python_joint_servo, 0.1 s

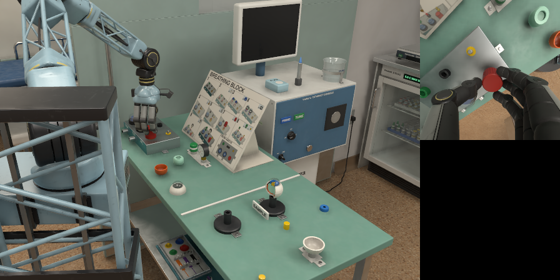R joints -21 57 -46 96 49 53 149, 743 -117 99, -5 0 -100, -97 24 5, 42, tips 0 -29 176, 30 22 176, 0 36 179, -30 18 176. Torso joints 617. Base. Camera -779 -287 790, 89 -4 -45, -5 -100 0
arm.servo_j([-0.373, 0.987, -0.803, 1.677, 0.848, 0.921, 2.601])
arm.gripper.move(0.042)
arm.move_thumb(0.000, -0.029, 0.176)
arm.move_index(0.030, 0.022, 0.176)
arm.move_middle(0.000, 0.036, 0.179)
arm.move_ring(-0.030, 0.018, 0.176)
torso.move(0.617)
base.move(0.000, 0.000, 0.000)

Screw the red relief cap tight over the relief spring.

arm.servo_j([-0.352, 0.953, -0.753, 1.683, 0.778, 0.885, 2.355])
arm.gripper.move(0.050)
arm.move_thumb(0.000, -0.036, 0.176)
arm.move_index(0.030, 0.031, 0.177)
arm.move_middle(0.000, 0.041, 0.179)
arm.move_ring(-0.030, 0.028, 0.177)
